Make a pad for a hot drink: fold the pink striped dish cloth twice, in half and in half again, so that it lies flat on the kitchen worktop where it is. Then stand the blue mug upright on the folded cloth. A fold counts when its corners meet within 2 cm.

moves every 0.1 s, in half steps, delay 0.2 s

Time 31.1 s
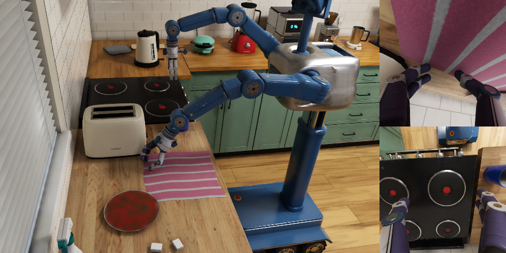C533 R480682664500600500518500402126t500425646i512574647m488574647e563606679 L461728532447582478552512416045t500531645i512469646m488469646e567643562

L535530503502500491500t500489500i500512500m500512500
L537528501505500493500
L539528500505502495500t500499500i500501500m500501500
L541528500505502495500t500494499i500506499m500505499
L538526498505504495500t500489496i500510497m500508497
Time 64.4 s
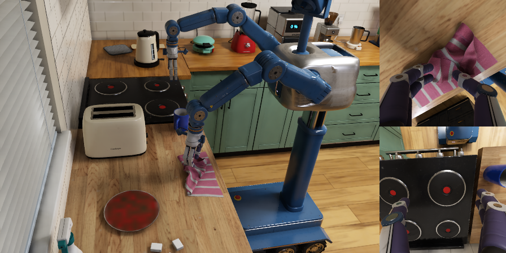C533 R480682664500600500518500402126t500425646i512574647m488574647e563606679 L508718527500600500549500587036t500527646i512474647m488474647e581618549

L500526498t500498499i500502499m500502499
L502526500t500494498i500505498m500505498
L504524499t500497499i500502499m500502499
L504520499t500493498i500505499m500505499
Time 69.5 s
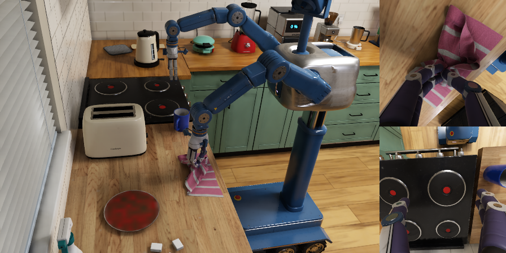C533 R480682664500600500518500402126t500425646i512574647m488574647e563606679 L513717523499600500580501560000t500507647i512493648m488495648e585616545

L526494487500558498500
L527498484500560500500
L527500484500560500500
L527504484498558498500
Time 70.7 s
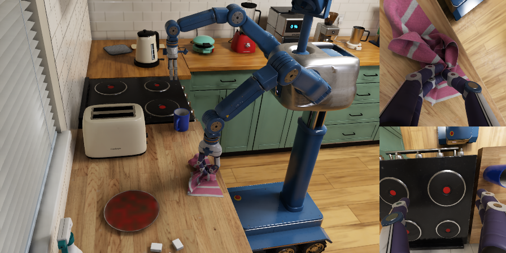C533 R480682664500600500518500402126t500425646i512574647m488574647e563606679 L523722516500600500587500451000t500507647i512494648m488495648e591615537

hold
hold
L493480495
L476466493498500502500
L456458493497500505500
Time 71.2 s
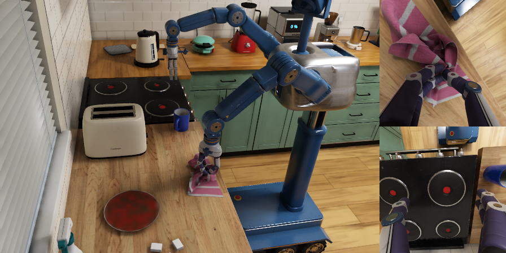C533 R480682664500600500518500402126t500425646i512574647m488574647e563606679 L523722516500600500587500451000t500507647i512494648m488495648e591615537

L443460491495500507500
L431474490491498516500
L428496488489498525500
L432518487490500522500
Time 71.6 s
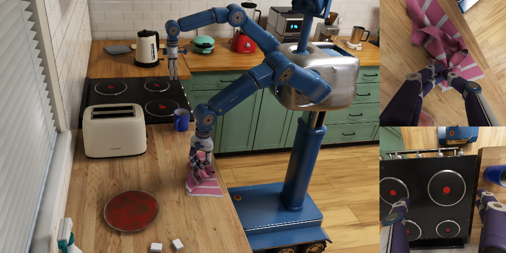C533 R480682664500600500518500402126t500425646i512574647m488574647e563606679 L510714514494600497587503451000t500507647i512494648m488495648e586617542

L443534489493500516500
L462546495497500507500
L480546500500500500500
L496528503
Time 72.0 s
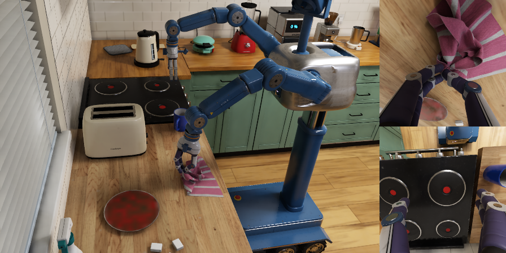C533 R480682664500600500518500402126t500425646i512574647m488574647e563606679 L496720512484598492586510450000t500507647i512494648m488495648e579627544

L507508503
hold
hold
hold
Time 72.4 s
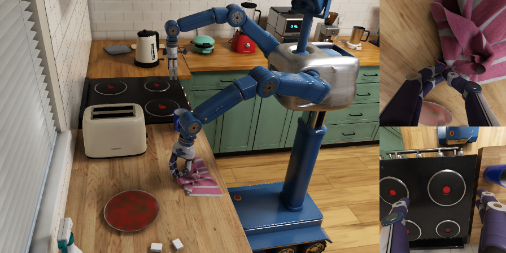C533 R480682664500600500518500402126t500425646i512574647m488574647e563606679 L493723511483598492586511450000t500507647i512494648m488495648e576632545

hold
L522512506
hold
L522510506
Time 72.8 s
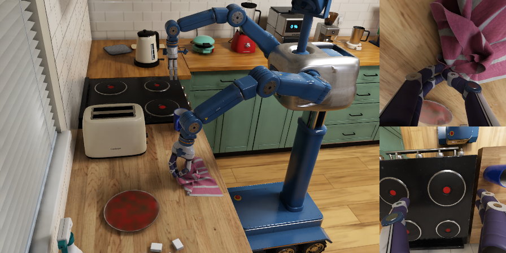C533 R480682664500600500518500402126t500425646i512574647m488574647e563606679 L492723511483598492586511450000t500507647i512494648m488495648e577632545

hold
L522510508
hold
hold
Lt500489495i500509496m500507497
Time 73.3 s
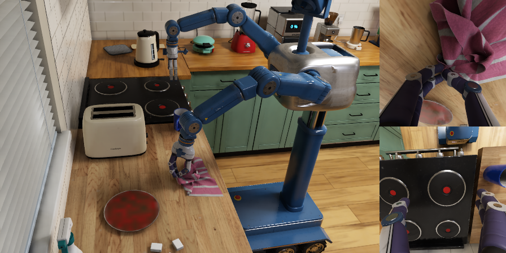C533 R480682664500600500518500402126t500425646i512574647m488574647e563606679 L492723511483598492586511450000t500507647i512494648m488495648e576632545

Lt500515502i500484502m500482503
Lt500541502i500458501m500461503
Lt500549500i500450499m500447499
Li500461498
Lt500525496i500476496m500474496
Lt500513497
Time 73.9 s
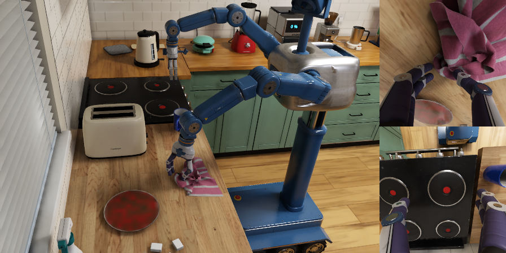C533 R480682664500600500518500402126t500425646i512574647m488574647e563606679 L492723511483598492586511450071t500544649i512456650m488457650e576632545

Lm500495499
hold
hold
hold
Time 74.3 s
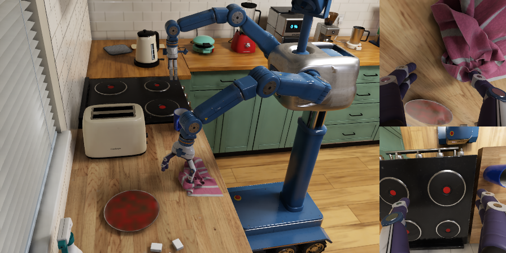C533 R480682664500600500518500402126t500425646i512574647m488574647e563606679 L492723511483598492586511450104t500561646i512440647m488440647e576632545

hold
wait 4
L524498507
L526476507
L528446508500498498500
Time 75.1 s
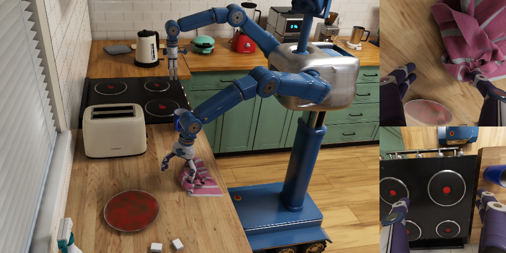C533 R480682664500600500518500402126t500425646i512574647m488574647e563606679 L492722511483598492586511450105t500562645i512440647m488439647e577631545

L531418512
L534410526503498493500
L535414550507494484500
L533438571512490477500
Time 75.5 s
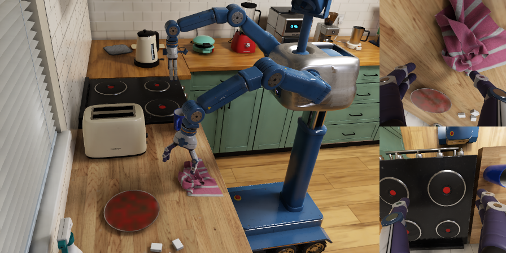C533 R480682664500600500518500402126t500425646i512574647m488574647e563606679 L495706513482598491586511451105t500562645i512440647m488439647e582620546

L530464578513488475500
L529492561512490477500
L527508533
hold
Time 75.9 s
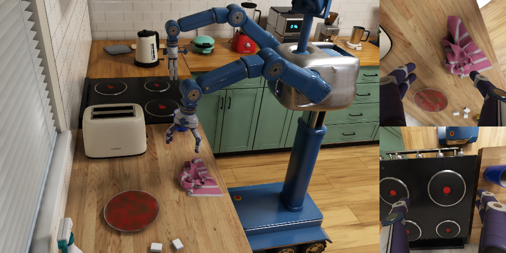C533 R480682664500600500518500402126t500425646i512574647m488574647e563606679 L497694526495600497591503458105t500562645i512440647m488439647e580617552

hold
hold
hold
hold
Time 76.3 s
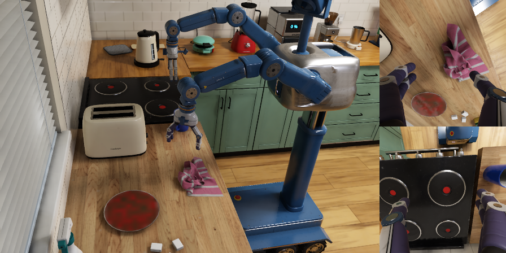C533 R480682664500600500518500402126t500425646i512574647m488574647e563606679 L498695526497600499591502458105t500562645i512440647m488439647e580617553

L520512508
hold
hold
hold
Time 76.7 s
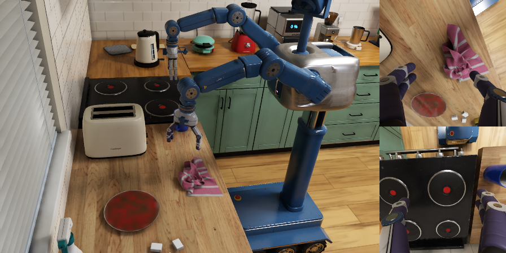C533 R480682664500600500518500402126t500425646i512574647m488574647e563606679 L498695527497600499591502458105t500562645i512440647m488439647e580617553

L519506533503498495500
L515502562507496494500
L512498589509494494500
L513498605511494492500
L514496616511492492500
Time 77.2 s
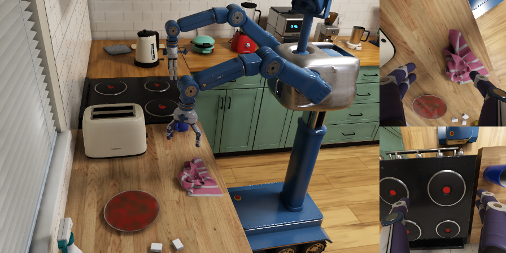C533 R480682664500600500518500402126t500425646i512574647m488574647e563606679 L497694532497600500591503460105t500562645i512440647m488439647e580616555

L512498618513492493500
L511498622513492493500
L511500622513494491500
L510504618513494491500
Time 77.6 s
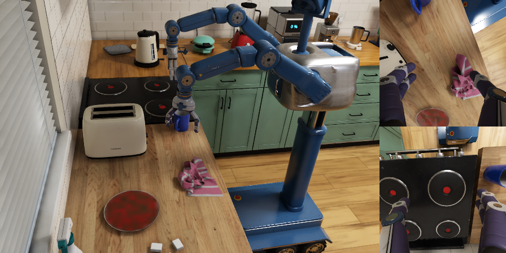C533 R480682664500600500518500402126t500425646i512574647m488574647e563606679 L496692554500600507594503465105t500562645i512440647m488439647e579613566

L510508616514492491500
L510510618513492491500
L512514616513494491500
L513528603511494492500
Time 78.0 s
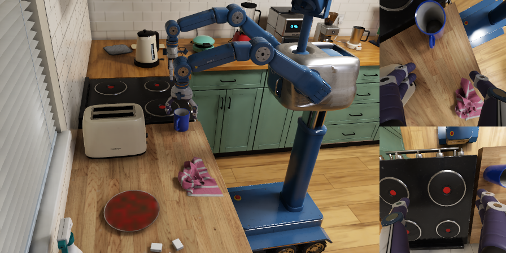C533 R480682664500600500518500402126t500425646i512574647m488574647e563606679 L494691579503599515595501470105t500562645i512440647m488439647e576614579

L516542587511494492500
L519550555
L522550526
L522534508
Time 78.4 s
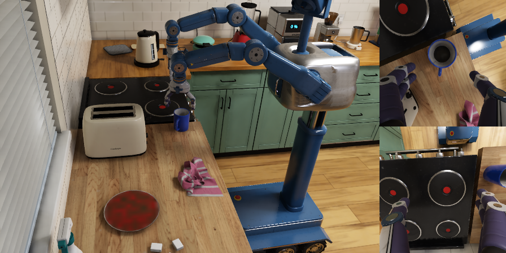C533 R480682664500600500518500402126t500425646i512574647m488574647e563606679 L493695601506597522597499474105t500562645i512440647m488439647e574620588

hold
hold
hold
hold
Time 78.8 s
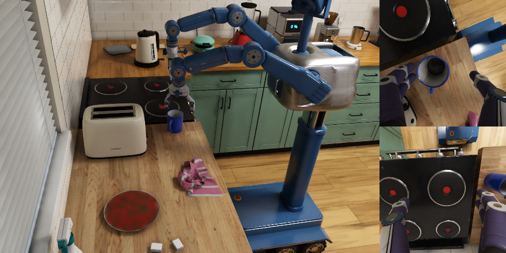C533 R480682664500600500518500402126t500425646i512574647m488574647e563606679 L493700605506597523597500475105t500562645i512440647m488439647e573622590

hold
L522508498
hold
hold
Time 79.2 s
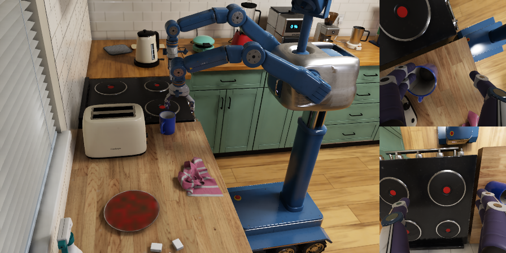C533 R480682664500600500518500402126t500425646i512574647m488574647e563606679 L493700605506597523597500475105t500562645i512440647m488439647e573622590

hold
L508510490500488502500
L492508479502472510500
L476506472503462516500
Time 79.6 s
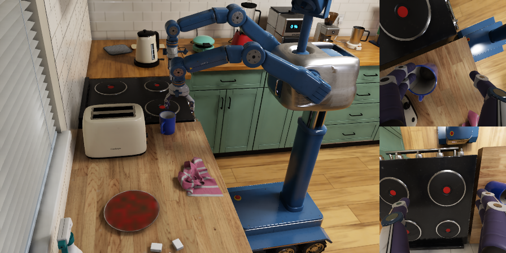C533 R480682664500600500518500402126t500425646i512574647m488574647e563606679 L492700604505597523597500475105t500562645i512440647m488439647e573622590

L470504472504458520500
L473500477504464518500
L481498486501474514500
L493498493500486508500
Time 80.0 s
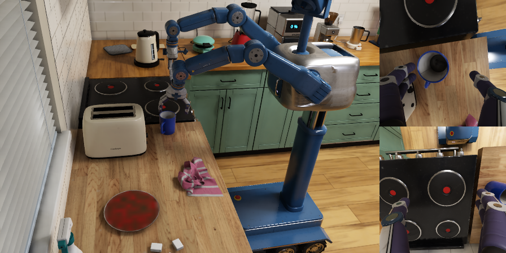C533 R480682664500600500518500402126t500425646i512574647m488574647e563606679 L484701598487596524599512503105t500562645i512440647m488439647e574619587

hold
hold
hold
L510522508
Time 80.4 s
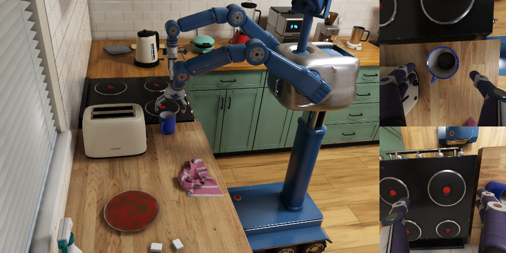C533 R480682664500600500518500402126t500425646i512574647m488574647e563606679 L480700596480595523598518512105t500562645i512440647m488439647e574618586

L507544515
L506560519
L504558518502502498500
L507552515
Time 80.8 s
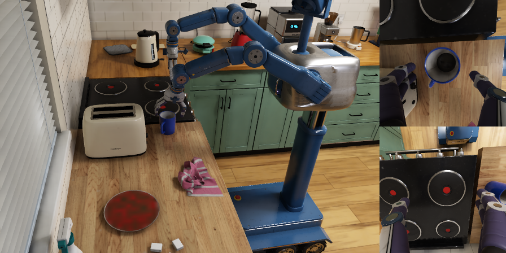C533 R480682664500600500518500402126t500425646i512574647m488574647e563606679 L480707598480595522598517511105t500562645i512440647m488439647e572622587

L511546512500500498500
L516528507
L519514504
hold
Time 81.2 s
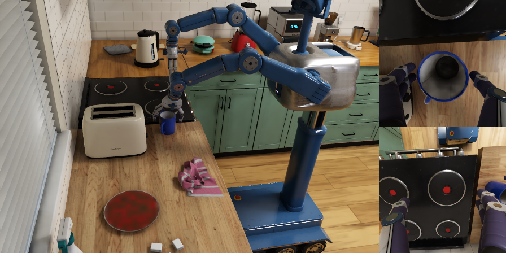C533 R480682664500600500518500402126t500425646i512574647m488574647e563606679 L478715600481596522598517511105t500562645i512440647m488439647e570628587

hold
Lt500492500i500506500m500505500
Lt500486500i500512500m500511500
Lm500511500
Li500512500m500511500
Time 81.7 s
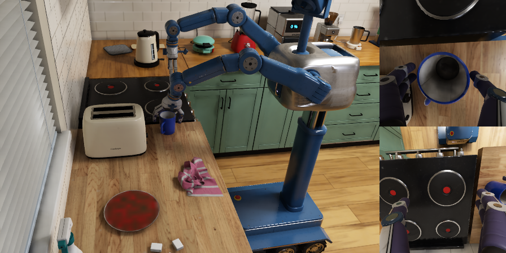C533 R480682664500600500518500402126t500425646i512574647m488574647e563606679 L477715600480595522598518511104t500561645i512440647m488440647e570628587

Li500512500m500511500
Lt500509500i500511500m500511500
Lt500504501i500501500m500501500
Lt500492501i500506500m500505500
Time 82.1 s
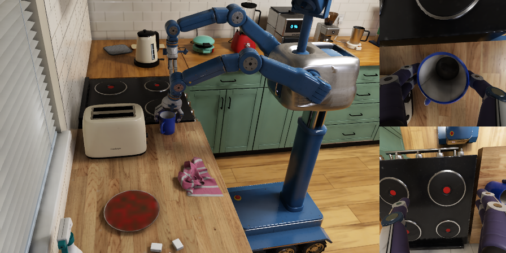C533 R480682664500600500518500402126t500425646i512574647m488574647e563606679 L477715600480595522598518511078t500550645i512455647m488453647e570628587

Lt500476499i500514499m500512499
Lt500466495i500524496m500523496
Lt500471495i500524495
Lt500470495i500527495m500523496
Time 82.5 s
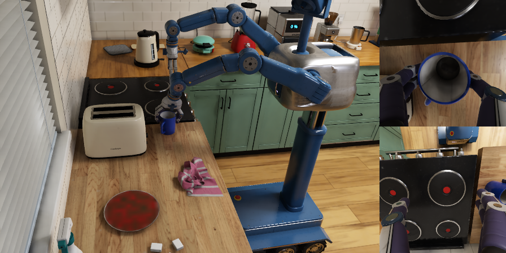C533 R480682664500600500518500402126t500425646i512574647m488574647e563606679 L477715600480595522598518511073t500549646i512458647m488459647e570628587

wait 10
L521506502
hold
hold
L520480500
L523452493502500498500
L528422476502494500500
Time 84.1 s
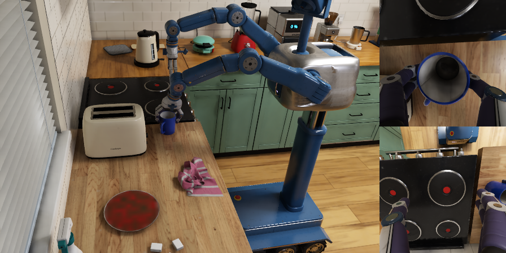C533 R480682664500600500518500402126t500425646i512574647m488574647e563606679 L478714600481596522598517511071t500548646i512459647m488460647e570628588

L537414454500488500500
L546428423500478500500
L554458397502468498500
L556476382502464498500
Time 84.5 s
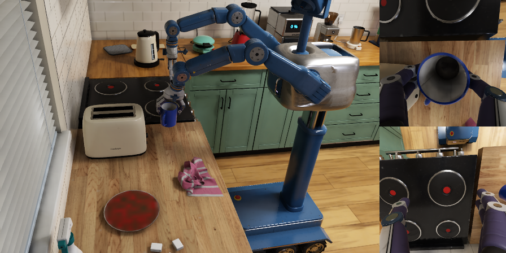C533 R480682664500600500518500402126t500425646i512574647m488574647e563606679 L480698593477595521597519517071t500548646i512459647m488460647e574618586

L550480377500462500500
L550484375498460500500
L551484379498462498500
L550482377498462498500
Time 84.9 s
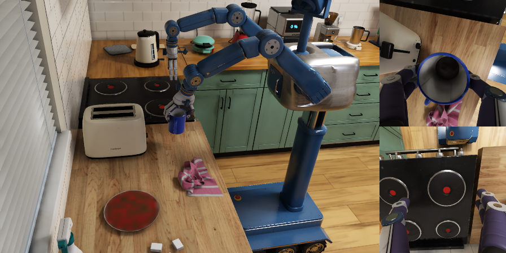C533 R480682664500600500518500402126t500425646i512574647m488574647e563606679 L490694569473595516589518542071t500548646i512459647m488460647e584605574

L550484375498460500500
L551488371498458500500
L549492371498460498500
L549498370498460498500
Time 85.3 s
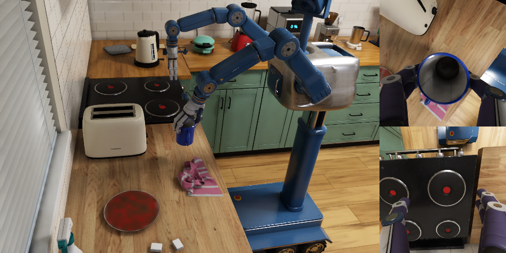C533 R480682664500600500518500402126t500425646i512574647m488574647e563606679 L501691541470595508572518567071t500548646i512459647m488460647e595599554

L547502372498460498500
L547504372498460498500
L547506370498460498500
L548506368498460498500
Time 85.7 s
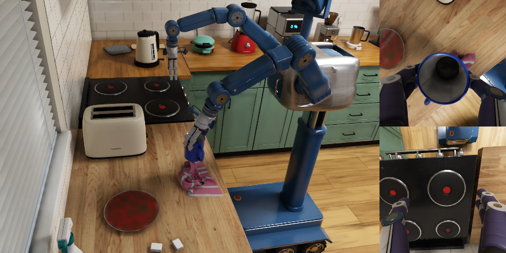C533 R480682664500600500518500402126t500425646i512574647m488574647e563606679 L509692518469595501554517583071t500548646i512459647m488460647e602601540

L550508367498460498500
L549506371498460498500
L551508371497460496500
L551510371497460496500
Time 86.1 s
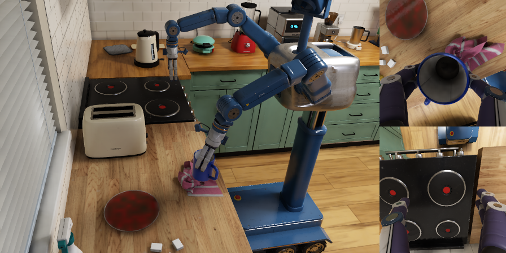C533 R480682664500600500518500402126t500425646i512574647m488574647e563606679 L517694492470595494530516594071t500548646i512459647m488460647e609608527

L548520378498462498500
L543544401496468499500
L535564432496476499500
L523568463
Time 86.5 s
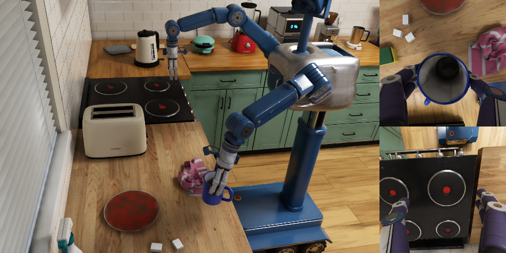C533 R480682664500600500518500402126t500425646i512574647m488574647e563606679 L526700465474596486503515599071t500548646i512459647m488460647e610620517

L516554487
L513526502
hold
L515494503
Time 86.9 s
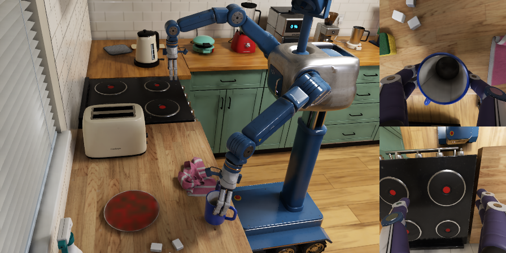C533 R479682664500600500518500402126t500425646i512574647m488574647e563606679 L527713459476596484498516599071t500548646i512459647m488460647e607626515

hold
hold
hold
hold
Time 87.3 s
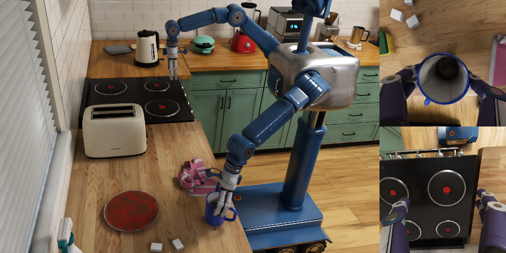C533 R480682664500600500518500402126t500425646i512574647m488574647e563606679 L527713459475596484498516599071t500548646i512459647m488460647e607626515

L515494503
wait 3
L513496503
L513498503
L515502503
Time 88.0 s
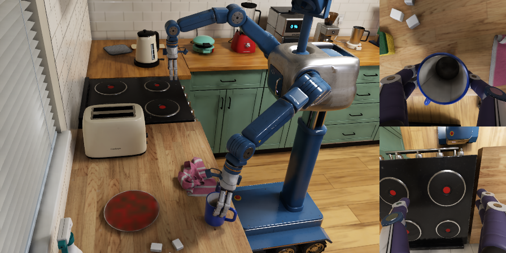C533 R480682664500600500518500402126t500425646i512574647m488574647e563606679 L527713459475596484498516599071t500548646i512459647m488460647e607626515

L515502501
L515504501
L513502503
L515504503
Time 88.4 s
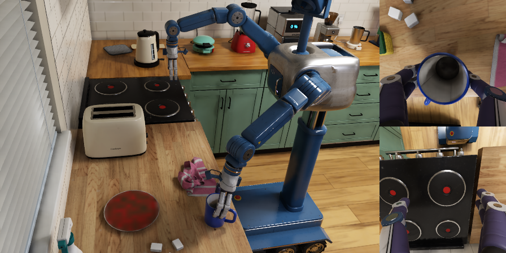C533 R480682664500600500518500402126t500425646i512574647m488574647e563606679 L527715459475596484498516599071t500548646i512459647m488460647e607627515

L515494503
hold
hold
hold
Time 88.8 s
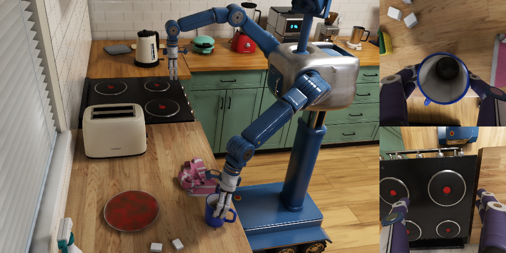C533 R480682664500600500518500402126t500425646i512574647m488574647e563606679 L527715460475595483498517599071t500548646i512459647m488460647e607627515

hold
hold
Lt500473496i500524496m500520497
L515496501t500488499i500511499m500509499
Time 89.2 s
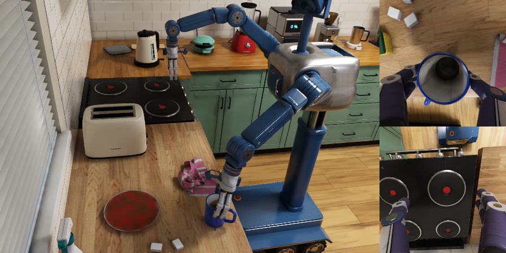C533 R480682664500600500518500402126t500425646i512574647m488574647e563606679 L527715459475596484498516599071t500548646i512459647m488460647e607627515

Lt500501500i500499500m500499500
Lt500502500i500497500m500497500
Lt500504500i500495500m500495500
Lt500512500i500484500m500483500
Lt500525498i500477500m500477500
Lt500518500i500479500m500479500
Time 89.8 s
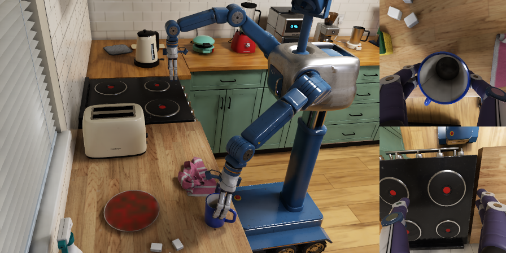C533 R480682664500600500518500402126t500425646i512574647m488574647e563606679 L527715459475596484498516599079t500552646i512456647m488457647e607627515

Lt500508499m500486499
Lt500499500
hold
Lm500499500
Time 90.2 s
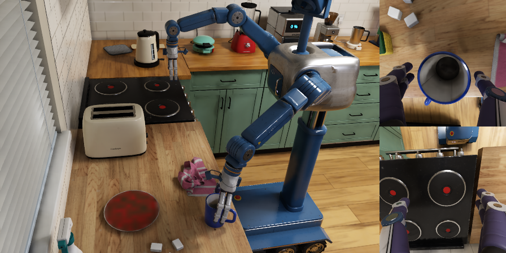C533 R480682664500600500518500402126t500425646i512574647m488574647e563606679 L527715459475596484498516599120t500570645i512433647m488433647e607627515

hold
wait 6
L517482505
L522462508
L529434514
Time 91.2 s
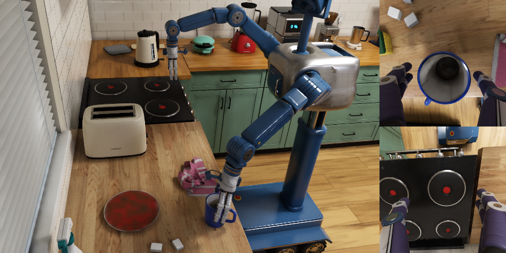C533 R480682664500600500518500402126t500425646i512574647m488574647e563606679 L527715459475596484498516599120t500570645i512432647m488432647e607627515

L535414521
L529410541
L517416564
L505436585503496495500
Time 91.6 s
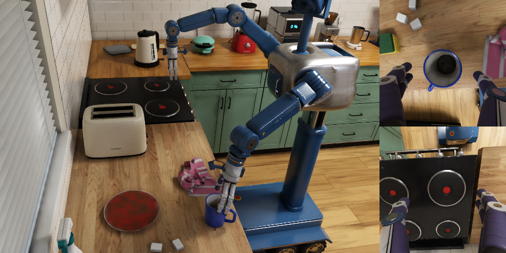C533 R480682664500600500518500402126t500425646i512574647m488574647e563606679 L530704462475595483498517599120t500570645i512432647m488432647e614621514

L495456597506494491500
L488480602511494485500
L487498605514492481500
L487510605518490476500
